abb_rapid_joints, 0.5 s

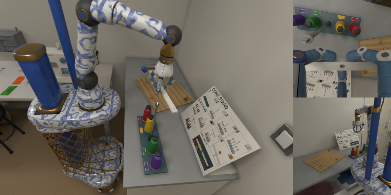R joints 28 7 9 95 -1 80 -91, 426 -132 1184, -4 2 -100, 32 95 1, 25, tips 0 -20 131, 17 8 131, -20 11 133. Torso joints 577. Base. Camera 274 -671 1603, 13 74 -66, 99 -10 9
MoveAbsJ [28.0,6.9,8.8,95.3,-0.7,80.5,-90.6], vmax, fine, tool0;
g_MoveTo 25.1;
Set_thumb [0.0,-20.4,131.4];
Set_index [16.7,7.9,131.0];
Set_middle [-19.7,11.2,132.6];
Set_torso [577.5];
Set_base [0.0,0.0,0.0];

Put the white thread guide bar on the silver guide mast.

MoveAbsJ [34.8,7.8,3.5,95.5,-0.2,77.4,-101.6], vmax, fine, tool0;
g_MoveTo 10.3;
Set_thumb [0.0,-17.1,129.5];
Set_index [10.7,9.9,129.1];
Set_middle [-9.8,6.2,127.5];
